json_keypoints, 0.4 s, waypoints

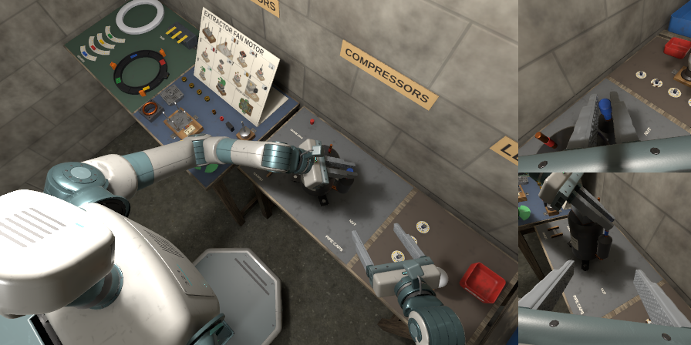R 505 -265 287, 47 64 -61, 81 -59 0, 96. L 624 -103 232, 63 -53 -57, -65 -76 0, 19. Base. Camera 236 -220 1068, 22 34 -91, 70 -70 -10
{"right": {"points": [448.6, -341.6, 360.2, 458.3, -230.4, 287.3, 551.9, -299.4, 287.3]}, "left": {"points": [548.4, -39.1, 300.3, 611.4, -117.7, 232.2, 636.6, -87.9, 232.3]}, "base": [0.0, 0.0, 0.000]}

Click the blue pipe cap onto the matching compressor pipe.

{"right": {"points": [450.2, -341.7, 359.5, 460.1, -230.6, 286.5, 553.5, -299.8, 286.3]}, "left": {"points": [550.2, -40.2, 287.1, 617.4, -110.7, 216.3, 630.6, -95.0, 216.2]}, "base": [-0.5, -0.1, 0.000]}
